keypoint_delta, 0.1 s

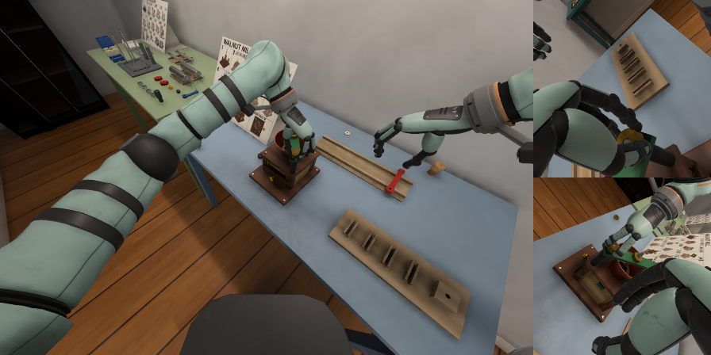R 246 252 238, 1 100 1, -77 0 64, 38, tips 12 14 104, 18 64 105, 4 64 105. L 75 331 329, 0 100 -1, -83 0 56, 11, tips 21 -27 104, 25 -48 104, 2 -54 105. Base. Head 0 43. Camera 514, 0 80 60, 100 0 0

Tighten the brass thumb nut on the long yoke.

R501501501503499497496499503t500500500i500500499m500500500 L501499501512500497487501503t492474488i492514494m501509496 B500500500
